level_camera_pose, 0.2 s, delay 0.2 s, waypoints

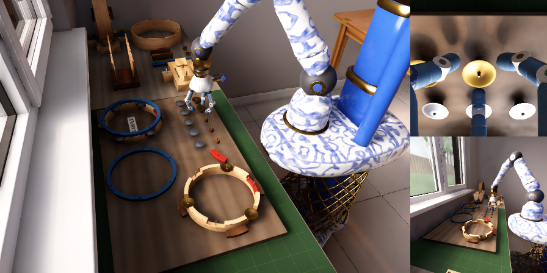R -5 717 980, -1 100 0, -20 0 -98, 46, tips 0 -31 147, 27 15 146, -27 16 147. Base. Camera 758, 1 67 75, 100 -1 0
R499679495499600500480500402046t500500500i500500500m500500500 B500500500

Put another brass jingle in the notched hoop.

R499679495500600500480500402036t500506500i496498500m504497500
